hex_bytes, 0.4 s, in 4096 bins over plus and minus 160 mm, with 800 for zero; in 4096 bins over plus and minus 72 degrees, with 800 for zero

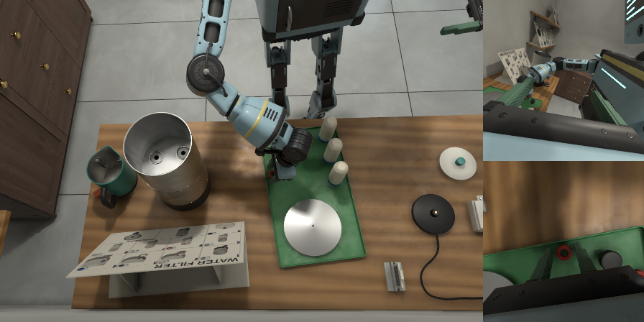R 29 1126 396, -33 94 -5, -14 0 99, 41. L 408 678 627, -99 9 -11, -12 -12 99, 110. Base. Camera 1148, -6 93 36, 100 6 0

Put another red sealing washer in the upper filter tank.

7FF7FC7F6800800800B2B800800800800800800000800800800
